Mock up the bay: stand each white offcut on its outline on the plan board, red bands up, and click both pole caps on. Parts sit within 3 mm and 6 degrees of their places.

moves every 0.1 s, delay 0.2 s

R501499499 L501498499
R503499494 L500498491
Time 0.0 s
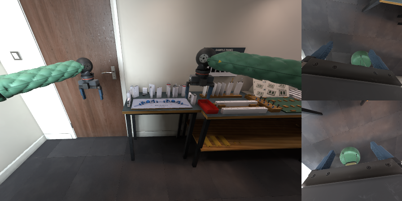C527 R567573393500600500600500494110e663534312 L403587416500600500600500494110e332548312

R506499488 L500498479
R511498478 L498498462
R515498470 L497497447
R518498465 L496497437e478505464
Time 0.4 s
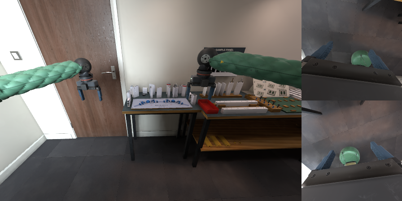C527 R568573390500600500600500494110e664534311 L403587410500600500600500494110e330548309

R518498464 L496498435e479505462
R518499464 L497499435e480508461
R519500464 L497500433e482509460
R518499465 L496499436e483509459
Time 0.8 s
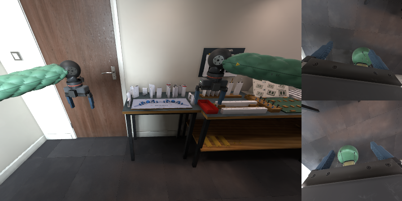C527 R575573376500600500600500494110e673536301 L401586384500600501600500494110e320551293

R518499466 L496499438e486507460
R515499472 L497498448e489508467
R511499479 L498498462e494506478
R506500489 L500500478
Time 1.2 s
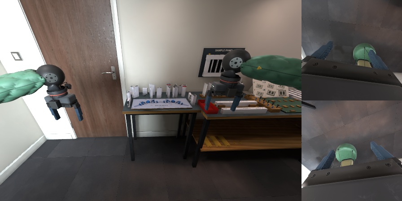C527 R584573361500600501600500494110e683539285 L399587356500600501600500494110e311556269

R503500497
R501500499
L500498499
hold
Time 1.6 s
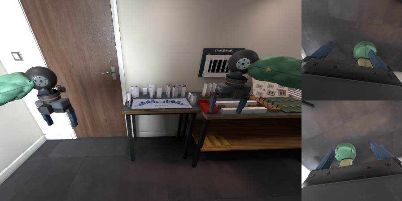C527 R585573358500600500600500494110e684540283 L399587350500600500600500494110e310556265

hold
hold
R501498498 L501497498
R501498497
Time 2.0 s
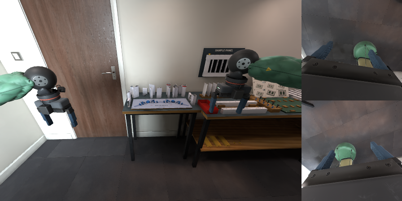C527 R585573358500600500600500494110e684540283 L399587350500600500600500494110e309556265

L501497498
hold
L501498499
hold
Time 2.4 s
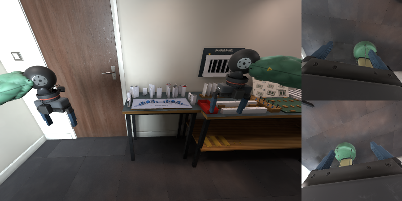C527 R585572357500600500600500494110e684540282 L399586350500600500600500494110e309556265

R501496499e499496503 L501496499e501496504
R501489499e499489502 L501489499e501490504
R501481499e498483503 L500482499e501483505
R501475499e498480504 L500475499e501479505
R500473499e498478504 L501473499e501477506
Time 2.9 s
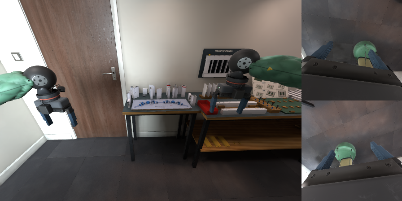C527 R585572357500600500600500494110e684540282 L399586350500600500600500494110e309557265

R500477499e498480504 L501476499e501479505
R501481499e499483503 L501480499e501482505
R501482499e499484503 L501481499e501482505
R501482499e499484503 L501482498e501482504
